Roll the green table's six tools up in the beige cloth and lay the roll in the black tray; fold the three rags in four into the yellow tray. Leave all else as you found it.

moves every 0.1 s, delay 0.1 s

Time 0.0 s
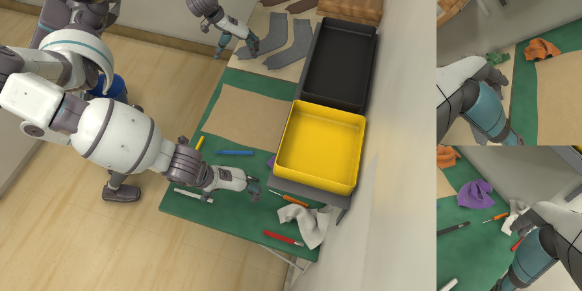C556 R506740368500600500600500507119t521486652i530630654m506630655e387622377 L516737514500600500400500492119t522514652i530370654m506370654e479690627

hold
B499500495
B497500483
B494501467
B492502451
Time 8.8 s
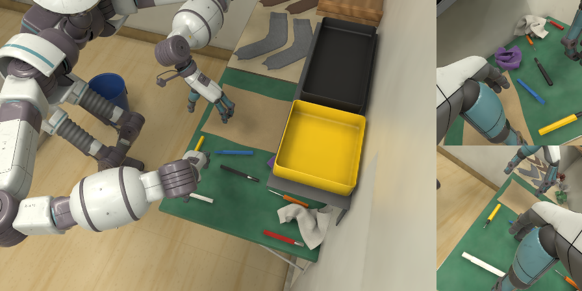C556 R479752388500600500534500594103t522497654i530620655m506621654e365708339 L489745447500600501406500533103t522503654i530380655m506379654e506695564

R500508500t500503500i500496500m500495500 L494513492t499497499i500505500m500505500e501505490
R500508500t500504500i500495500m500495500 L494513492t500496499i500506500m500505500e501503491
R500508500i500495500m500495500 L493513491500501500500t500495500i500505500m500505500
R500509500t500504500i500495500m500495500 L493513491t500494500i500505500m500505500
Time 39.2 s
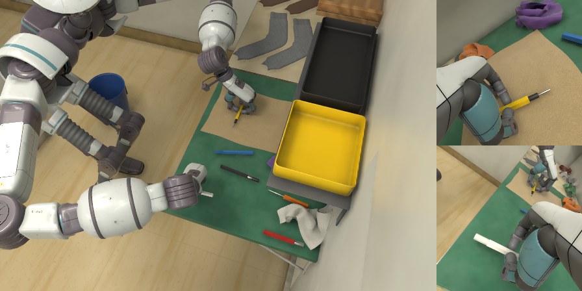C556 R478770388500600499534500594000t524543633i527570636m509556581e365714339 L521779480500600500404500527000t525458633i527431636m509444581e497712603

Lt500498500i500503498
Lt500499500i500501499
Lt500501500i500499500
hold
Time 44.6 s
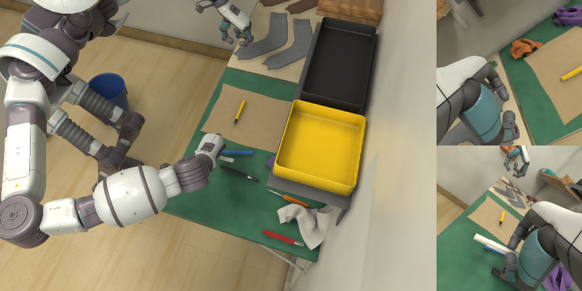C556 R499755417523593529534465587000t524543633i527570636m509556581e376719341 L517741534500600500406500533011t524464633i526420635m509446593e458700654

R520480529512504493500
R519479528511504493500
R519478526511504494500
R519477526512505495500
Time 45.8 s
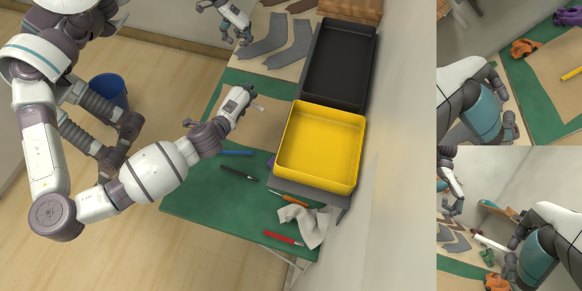C556 R527725450550564557545424547000t524543633i527570635m509556581e394724347 L517741534500600500406500533011t524464633i526420635m509446593e459700654

R524482521513513502500
R522486518511513503500
R521489516510513504500
R519494514509514506500e521445510
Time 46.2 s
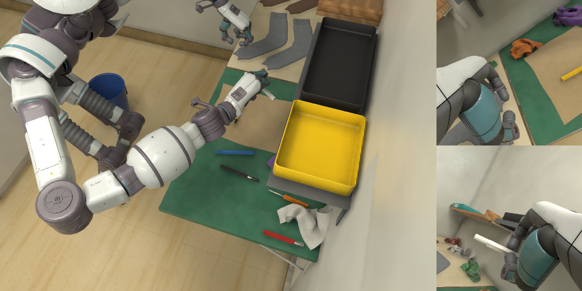C556 R537718458558557558554420524000t524543633i527570635m509556581e403708349 L517741534500600500406500533011t524464633i526420635m509446593e459700654

R519499513508514508500e521446513
R517506511506514510500
R515508510504514510500
R511515510503514512500
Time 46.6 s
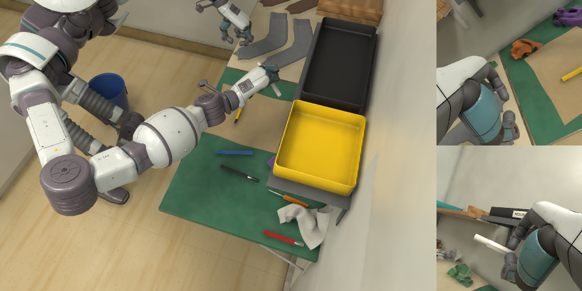C556 R544719463562559553567426504000t524543633i527570635m509556581e412689355 L517741534500600500406500533011t524464633i526420635m509446593e458700654

R508517510502514513500e521454524
R504520510500513514500e520455526
R501522509499512514500e518462525
R497522509498511514500e516471522
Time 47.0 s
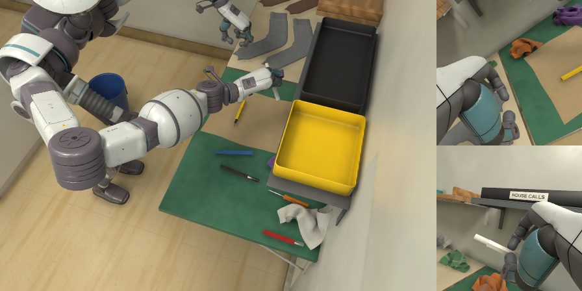C556 R546727466559568543579439489000t524543633i527570635m509556581e420674365 L517741534500600500406500533011t524464633i526420635m509446593e458700654

R494526508497510515500e516479521
R491527508495510516500e515486518
R488528507494509517500e514492515
R483528508494508517500e513492515
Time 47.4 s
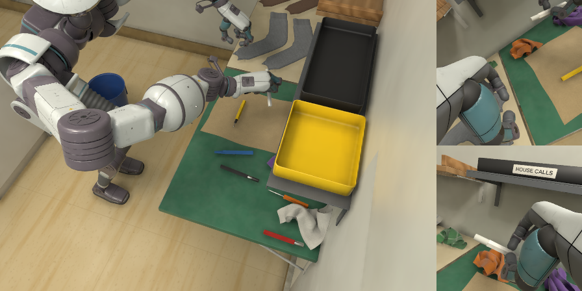C556 R542739469547582532588457480000t524543633i527570635m509556581e426669371 L517741534500600500406500533011t524464633i526420635m509446593e459700654

R481526507494507516500e513496514
R478526507493506515500e513493516
R477525506492506516500e513492516
R475523505491505516500e512497513
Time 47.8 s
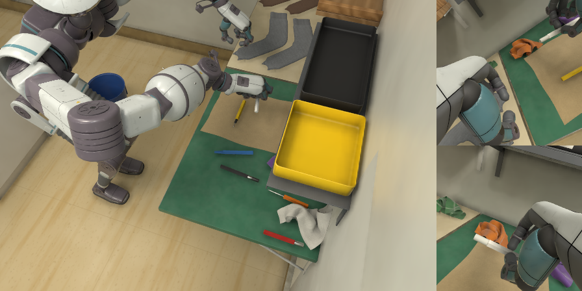C556 R533751471530593521593475474000t524543633i527570635m509556581e431666377 L517741534500600500406500533011t524464633i526420635m509446593e458700654

R473522504491504516500
R471521503490504515500
R471517502490503515500e511491517
R474514502491502513500e510504509
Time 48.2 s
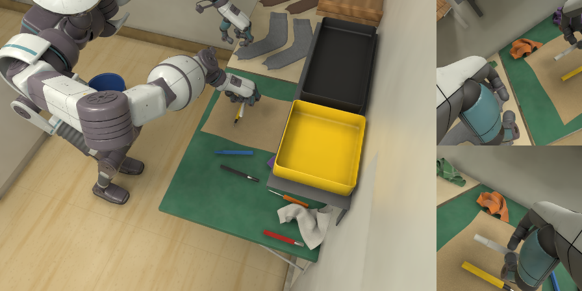C556 R520760472510599507595492471000t524543633i527570635m509556581e435664382 L517741534500600500406500533011t524464633i526420635m509446593e459700654

R479509500493502511500e507505505
R487506500496501507500
hold
hold
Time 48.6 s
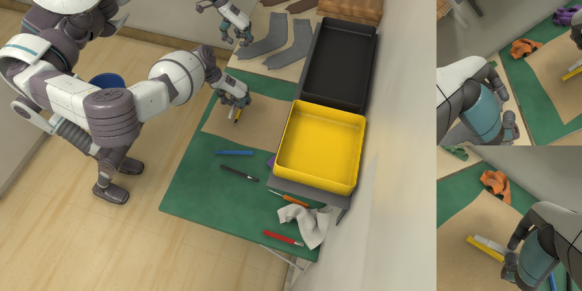C556 R513762472500600500595500470000t524543633i527570635m509556581e437666384 L517741534500600500406500533011t524464633i526420635m509446593e458700654

hold
R504503500500501500500
R507506501
R510508503500502500500
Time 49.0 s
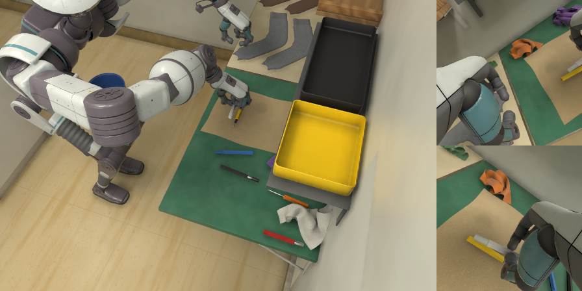C556 R514763472500600500595500469000t524543633i527570635m509556581e438667385 L517741534500600500406500533011t524464633i526420635m509446593e458700654

R511508504500503500500
R512510504500503500500
R513511503499503499500
R512510503499503499500e510505510
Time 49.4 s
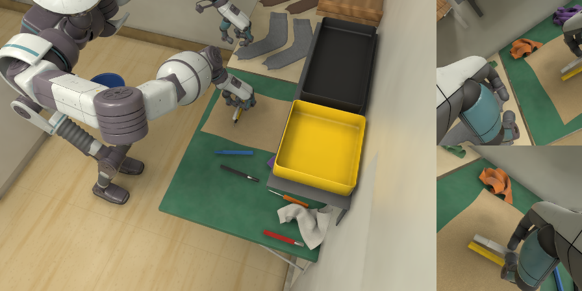C556 R519767473500600500594500465000t524543633i527570635m509556581e442670388 L517741534500600500406500533011t524464633i526420635m509446593e458700654

R511509504500503500500e509505509
R510508504500502500500e508504509
R508507502500502499500
R505504501
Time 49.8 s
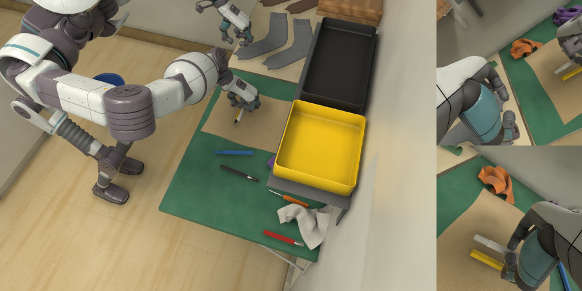C556 R524771475500600500593500462000t524543633i527570635m509556581e446672392 L517741534500600500406500533011t524464633i526420635m509446593e458701654

hold
R500499500
hold
hold
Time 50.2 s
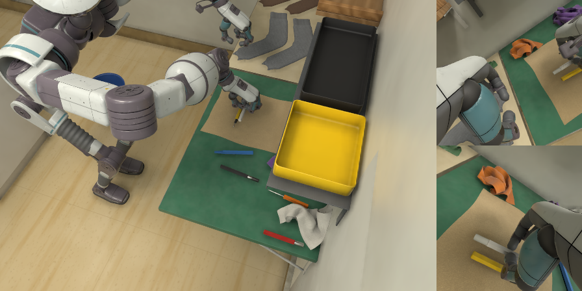C556 R524771475501600500592499462000t524543633i527570635m509556581e446672392 L517741534500600500406500533011t524464633i526420635m509446593e458701654

hold
R501503500
R501505500
R501508500
R501508499
